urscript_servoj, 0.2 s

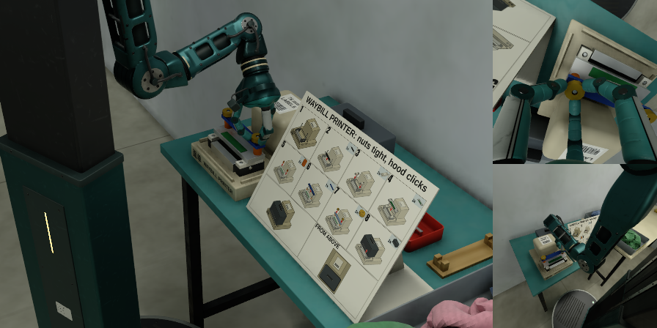R joints 17 -1 104 -41 -108 -88, 326 -146 133, 1 0 -100, 49 87 0, 25, tips 0 -21 152, 18 10 152, -18 10 152. Torso joints 828. Base. Camera -841 -956 994, 68 49 -55, 59 -81 0
servoj([0.2922, -0.0240, 1.8195, -0.7167, -1.8781, -1.5379])
rq_move(212)
set_thumb([0.000, -0.021, 0.152])
set_index([0.018, 0.010, 0.152])
set_middle([-0.018, 0.010, 0.152])
set_torso([0.828])
set_base([0.000, 0.000, 0.0000])

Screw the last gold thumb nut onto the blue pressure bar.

servoj([0.2851, -0.0451, 1.8458, -0.7196, -1.8168, -1.6374])
rq_move(207)
set_thumb([0.000, -0.023, 0.152])
set_index([0.020, 0.011, 0.152])
set_middle([-0.019, 0.011, 0.152])
set_base([0.000, 0.000, 0.0001])
